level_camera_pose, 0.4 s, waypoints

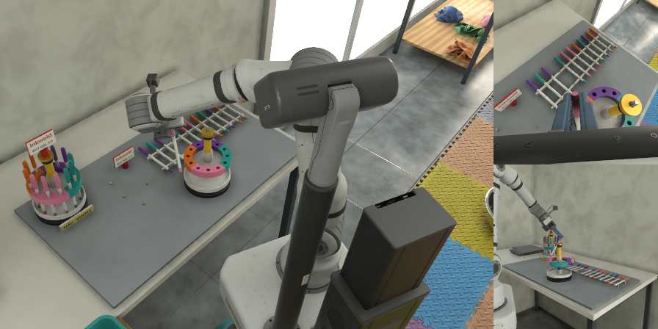R -147 808 947, 14 71 69, 97 -23 4, 9. Base. Camera 1033, 4 70 71, 100 -6 0
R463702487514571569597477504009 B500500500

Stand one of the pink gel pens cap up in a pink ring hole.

R482690475525543587597492476007
